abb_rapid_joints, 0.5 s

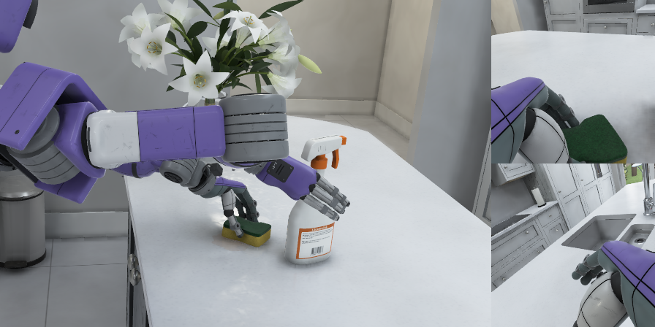R joints -26 110 33 124 -142 97 4, 480 -458 188, 75 -28 -60, -35 -93 -1, 88, tips 15 -5 124, 21 98 126, 4 98 125, -12 99 121. L joints 92 -8 -92 65 28 -54 104, 562 -248 27, 10 -47 -87, -100 -5 -8, 45, tips 16 -14 125, 21 -75 125, 4 -75 125, -13 -75 122. Torso joints 470. Camera -601 -916 660, 81 48 -34, 53 -85 8
T_ROB_R: MoveAbsJ [-25.5,110.2,32.9,124.3,-142.4,97.1,3.9], vmax, fine, tool0;
T_ROB_R: g_MoveTo 88.1;
T_ROB_R: Set_thumb [14.9,-5.1,124.3];
T_ROB_R: Set_index [20.7,97.9,125.6];
T_ROB_R: Set_middle [4.4,98.2,124.9];
T_ROB_R: Set_ring [-12.3,99.3,121.2];
T_ROB_L: MoveAbsJ [91.6,-8.1,-91.5,65.3,27.9,-54.0,103.5], vmax, fine, tool0;
T_ROB_L: g_MoveTo 45.4;
T_ROB_L: Set_thumb [16.1,-14.3,124.9];
T_ROB_L: Set_index [21.0,-75.0,125.5];
T_ROB_L: Set_middle [4.2,-74.5,125.0];
T_ROB_L: Set_ring [-13.3,-74.5,121.5];
Set_torso [469.8];

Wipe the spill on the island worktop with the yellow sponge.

T_ROB_R: MoveAbsJ [-25.7,110.2,32.9,124.3,-142.5,96.9,4.0], vmax, fine, tool0;
T_ROB_R: g_MoveTo 88.5;
T_ROB_R: Set_thumb [15.0,-5.0,124.3];
T_ROB_R: Set_ring [-12.3,98.5,122.0];
T_ROB_L: MoveAbsJ [89.1,-8.9,-93.3,77.2,21.6,-64.7,112.1], vmax, fine, tool0;
T_ROB_L: g_MoveTo 29.9;
T_ROB_L: Set_thumb [14.9,-20.8,124.4];
T_ROB_L: Set_index [20.9,-72.8,125.2];
T_ROB_L: Set_middle [4.4,-72.8,124.1];
T_ROB_L: Set_ring [-12.2,-75.3,121.6];
